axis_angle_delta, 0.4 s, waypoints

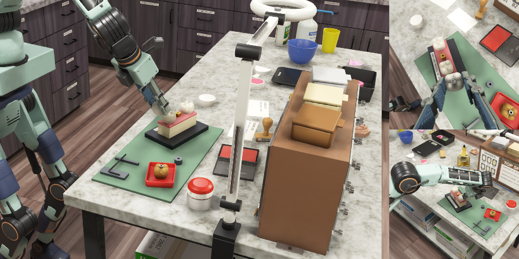R 646 -88 142, 20 48 -86, 93 -35 2, 36. Base. Camera 1164 -1109 701, -33 81 -48, 92 40 5

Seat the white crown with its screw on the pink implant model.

position: 1.2 8.5 -0.4; rotation: 0.02 -0.02 1.00 4.7; gripper: 2.7
base: 0.0 0.0 0.0
